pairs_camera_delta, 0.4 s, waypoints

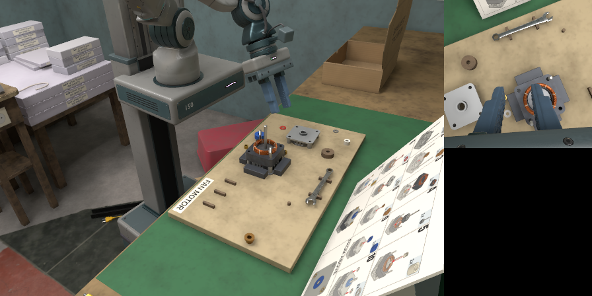R 136 -100 806, 33 92 21, -77 39 -51, 30. Camera 545, -5 -83 -55

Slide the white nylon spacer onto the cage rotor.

position x=+139 y=+31 z=+70 rotation rx=-0.7 ry=-7.7 rz=-5.2
